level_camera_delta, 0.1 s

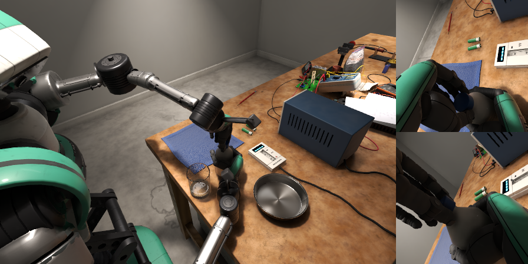R 26 519 516, -51 6 86, 86 -1 51, 11, tips 15 24 122, 20 56 124, 4 45 122, -12 53 120, -29 67 109. L 42 462 482, 0 100 1, -31 1 -95, 22, tips 16 -28 124, 21 -65 126, 4 -65 125, -12 -58 122, -28 -60 109. Camera 594, -6 64 76, 100 9 0

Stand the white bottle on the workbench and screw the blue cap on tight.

R500501500500500500489t503539486i498474488m502491495r500499500l500497500 L499501501499541501485t503467487i499522492m501510496r500500500l500499500
